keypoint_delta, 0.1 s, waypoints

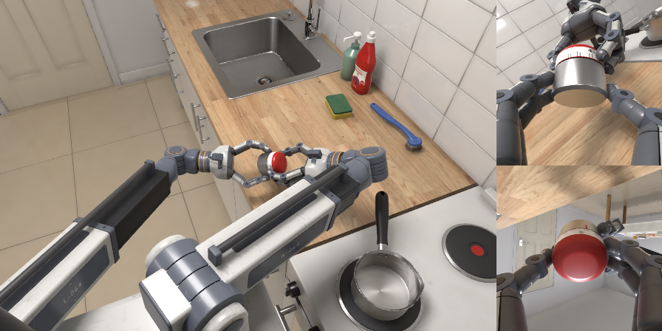R 54 728 640, -82 41 40, -39 10 -91, 54, tips 0 -36 145, 12 34 146, -12 35 146. L 18 743 654, 99 -3 -11, -8 56 -83, 54, tips 0 37 145, 12 -34 147, -12 -34 147. Camera 1755, -3 75 66, 100 4 0

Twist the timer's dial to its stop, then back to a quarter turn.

R499500498499506489505494519t500523494i500482496m500482496 L500500500501492511499508488t500478494i500519496m500519496
